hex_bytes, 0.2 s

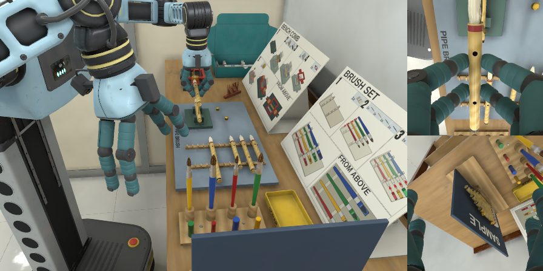R -73 278 351, 26 97 -4, 46 -9 88, 112, tips 19 -66 131, 19 66 131, -19 66 131, -19 -66 131. L -13 417 845, 1 100 -1, 99 -1 11, 8, tips 19 12 130, 19 -12 130, -19 -12 130, -19 12 130. Base. Camera 583, 1 57 82, 100 -2 0

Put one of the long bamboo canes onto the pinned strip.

8028057FE80080080000080080080080080080080080080080080080097D7EE802800800800FFF8008008008008008008007F280280080E801800800800
